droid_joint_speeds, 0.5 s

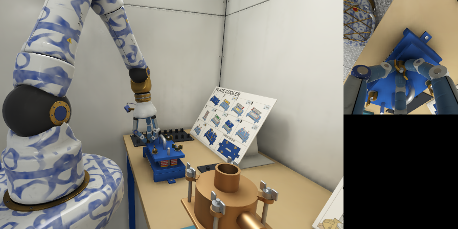R joints -38 20 -7 125 -7 33 45, 399 174 949, 11 -6 -99, 98 -13 11, 14, tips 0 -15 146, 14 8 147, -12 7 146. Torso joints 575. Base. Camera 53 -462 1232, 56 79 -25, 82 -57 2

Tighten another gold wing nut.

[-0.41, 0.03, -0.47, 0.01, 0.32, -0.01, 1.74, 1.00, 0.000, 0.000, 0.000, -0.001, -0.002, -0.001, 0.002, -0.002, 0.000, 0.000, 0.000, 0.000, 0.000]
